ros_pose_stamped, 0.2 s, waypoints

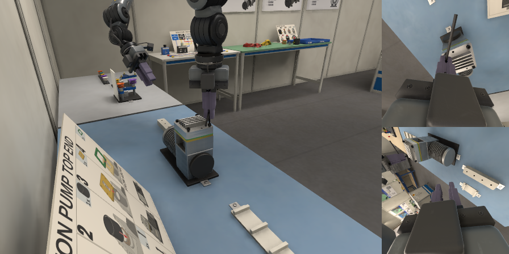R 299 -293 227, 0 71 -70, 0 -70 -71, 20. L 375 41 199, -1 0 -100, 53 -85 0, 4. Base. Camera 854 408 434, -67 -61 -42, -66 75 -3
right_pose: {position: {x: 0.2990, y: -0.2928, z: 0.2274}, orientation: {x: -0.923, y: 0.002, z: 0.000, w: 0.384}}
right_gripper: {position: 0.0196}
left_pose: {position: {x: 0.3746, y: 0.0413, z: 0.1994}, orientation: {x: -0.962, y: -0.274, z: 0.003, w: 0.000}}
left_gripper: {position: 0.0044}
base: {forward: 0.0000, left: 0.0000, turn_left: 0.000}

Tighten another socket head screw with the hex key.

right_pose: {position: {x: 0.2991, y: -0.2925, z: 0.2274}, orientation: {x: -0.923, y: 0.002, z: 0.000, w: 0.384}}
left_pose: {position: {x: 0.3746, y: 0.0413, z: 0.2014}, orientation: {x: -0.884, y: -0.468, z: 0.003, w: 0.000}}
left_gripper: {position: 0.0000}
base: {forward: 0.0001, left: 0.0000, turn_left: 0.000}
